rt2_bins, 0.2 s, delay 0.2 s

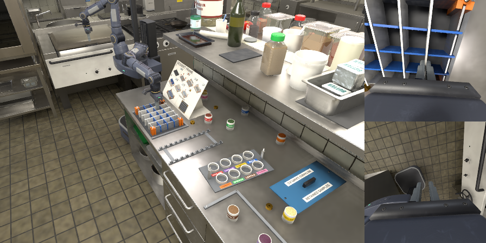R 261 -400 253, 1 0 -100, -29 -96 0, 18. L 293 744 54, 0 0 -100, -18 -98 0, 3. Base. Camera 1114 2006 1009, -52 -62 -59, -76 64 0

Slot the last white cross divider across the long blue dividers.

0 128 128 128 128 128 128 213 128 128 128 128 128 128 214 128 128 128
